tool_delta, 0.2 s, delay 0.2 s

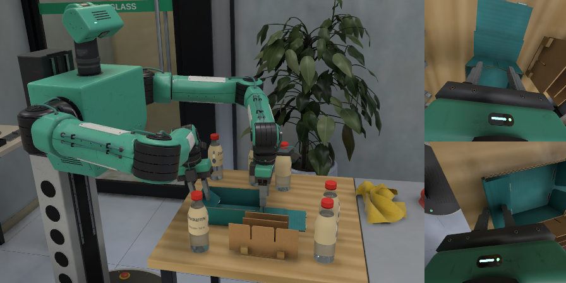R -59 653 1230, 21 98 -5, 95 -22 -21, 31. L 139 639 1188, 0 100 0, -22 0 -97, 58. Base. Camera 1493, -1 35 94, 100 4 0

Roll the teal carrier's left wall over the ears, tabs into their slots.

R500497530524500500499 L500500505500500500501 B500500500
